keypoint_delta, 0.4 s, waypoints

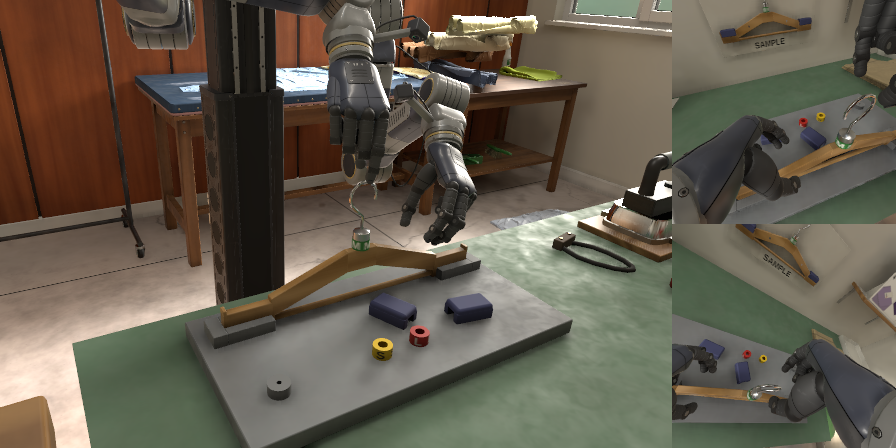R 48 221 670, 0 100 0, 18 0 -98, 26, tips 15 19 124, 15 76 125, 6 43 74, -10 40 66, -22 39 59. L 141 334 724, -44 86 -26, -50 1 87, 51, tips 15 -14 124, 23 -80 125, 6 -79 125, -10 -40 66, -21 -39 59. Base. Camera 455, 1 42 91, 100 -3 0

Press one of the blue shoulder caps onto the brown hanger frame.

R500500500501500500500500500t501499500i500500500m500500499r500500499l500500500 L503493502502499496497500504t500499500i500501500m500500500r500500500l500500500 B500500500
